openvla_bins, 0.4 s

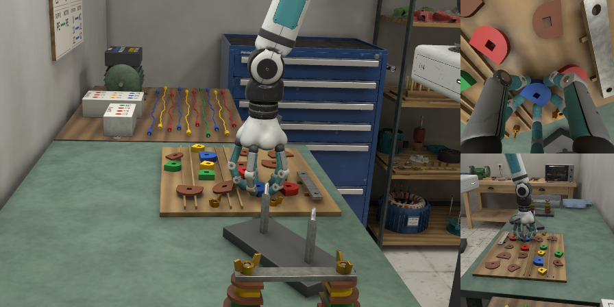R 61 65 1185, -4 95 30, 24 30 -92, 48, tips 0 -32 146, 29 -9 147, 19 26 147, -19 26 146, -30 -10 147. Base. Camera 451, 4 -95 -31

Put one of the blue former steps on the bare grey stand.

128 128 128 128 128 128 48 128 136 125 116 131 123 122 119 123 135 119 123 139 132 123 128 128 128
